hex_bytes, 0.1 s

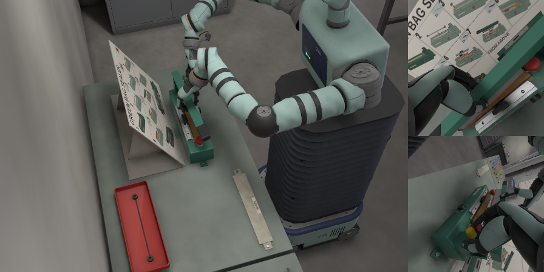R -84 1134 1234, -33 94 -9, 27 0 -96, 19, tips 13 17 104, 13 62 106, 5 36 63. L -73 1103 1068, 18 98 7, 93 -20 31, 22, tips 13 -24 104, 18 -59 106, 3 -59 106. Base. Camera 1245, -2 76 64, 100 3 0

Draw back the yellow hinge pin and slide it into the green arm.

800800800800800800C587FF8158007F87EC804800800800800800800800800800E9C800800800800800800800800800800800800
